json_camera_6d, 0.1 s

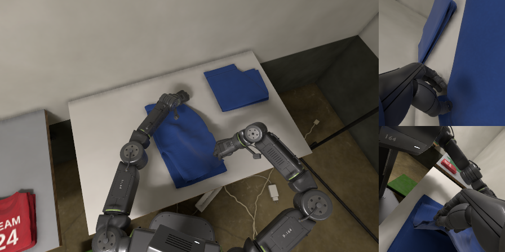R 130 132 936, -12 49 87, -96 15 -22, 0, tips 11 38 105, 18 42 105, 3 43 106, -11 39 103, -24 40 92. L -41 -132 1218, -18 8 98, -84 51 -19, 26, tips 11 -20 104, 17 -59 105, 4 -59 106, -10 -59 102, -23 -61 92. Base. Camera 1080, 1 -40 -92
{"right": {"position": [0.130, 0.132, 0.936], "rotation": [0.235, 0.862, -0.450, -0.964, 0.147, -0.220], "gripper": 0.000, "thumb": [0.011, 0.038, 0.105], "index": [0.018, 0.042, 0.105], "middle": [0.003, 0.043, 0.106], "ring": [-0.011, 0.039, 0.103], "little": [-0.024, 0.040, 0.092]}, "left": {"position": [-0.041, -0.132, 1.218], "rotation": [0.511, 0.859, 0.020, -0.841, 0.505, -0.194], "gripper": 0.026, "thumb": [0.011, -0.020, 0.104], "index": [0.017, -0.059, 0.105], "middle": [0.004, -0.059, 0.106], "ring": [-0.010, -0.059, 0.102], "little": [-0.023, -0.061, 0.092]}, "base": [0.000, 0.000, 0.000]}

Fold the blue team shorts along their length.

{"right": {"position": [0.130, 0.132, 0.937], "rotation": [0.233, 0.862, -0.450, -0.964, 0.146, -0.220], "gripper": 0.000, "thumb": [0.021, 0.081, 0.073], "index": [0.015, 0.017, 0.091], "middle": [0.004, 0.030, 0.099], "ring": [-0.011, 0.039, 0.102], "little": [-0.023, 0.041, 0.092]}, "left": {"position": [-0.042, -0.132, 1.220], "rotation": [0.512, 0.859, 0.019, -0.841, 0.506, -0.193], "gripper": 0.017, "thumb": [0.012, -0.024, 0.104], "index": [0.017, -0.054, 0.105], "middle": [0.004, -0.054, 0.105], "ring": [-0.010, -0.055, 0.102], "little": [-0.023, -0.057, 0.092]}, "base": [0.000, 0.000, 0.000]}
